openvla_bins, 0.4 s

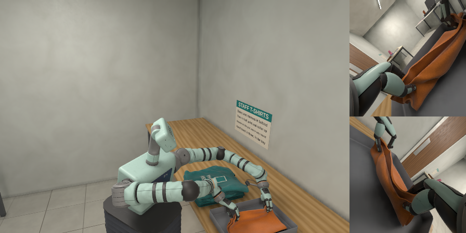R 310 536 1238, 21 97 14, 75 -6 -66, 3, tips 9 37 102, 18 50 105, 4 54 106. L 508 514 1295, 5 100 2, -12 -1 99, 1, tips 17 -34 104, 14 -48 105, 3 -45 103. Base. Camera 960, -1 -95 -31

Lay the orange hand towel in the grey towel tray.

125 146 143 134 126 137 0 128 128 128 128 128 128 128 128 128 126 147 143 142 128 129 0 128 128 128 128 128 128 128 128 128 128 128 128
